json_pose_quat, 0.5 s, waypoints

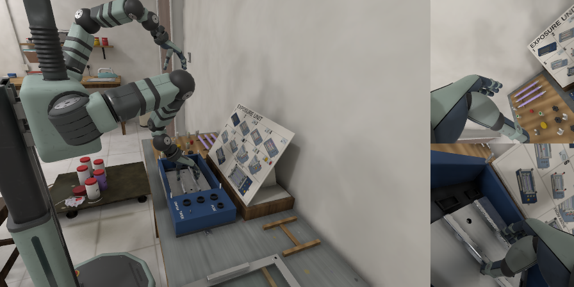R 428 -123 842, -3 -7 -100, 97 -25 -1, 62, tips 13 4 105, 17 78 107, 3 78 105, -11 78 102. L 508 111 1266, 0 0 -100, -100 0 0, 81, tips 13 10 103, 18 -89 104, 3 -89 105, -11 -90 102. Base. Camera 33 -839 1376, 55 73 -42, 81 -59 4
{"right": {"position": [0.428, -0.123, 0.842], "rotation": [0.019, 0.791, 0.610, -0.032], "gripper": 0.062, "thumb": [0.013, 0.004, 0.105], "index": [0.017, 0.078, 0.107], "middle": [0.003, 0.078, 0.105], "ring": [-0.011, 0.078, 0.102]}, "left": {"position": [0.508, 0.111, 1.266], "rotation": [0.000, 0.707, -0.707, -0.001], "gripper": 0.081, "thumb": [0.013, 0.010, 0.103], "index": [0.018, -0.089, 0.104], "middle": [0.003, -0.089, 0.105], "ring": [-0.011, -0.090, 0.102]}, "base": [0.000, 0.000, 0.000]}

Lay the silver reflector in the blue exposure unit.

{"right": {"position": [0.428, -0.122, 0.832], "gripper": 0.047, "thumb": [0.013, 0.042, 0.097], "index": [0.017, 0.063, 0.108], "middle": [0.003, 0.064, 0.104], "ring": [-0.011, 0.072, 0.102]}, "left": {"position": [0.507, 0.111, 1.266]}}
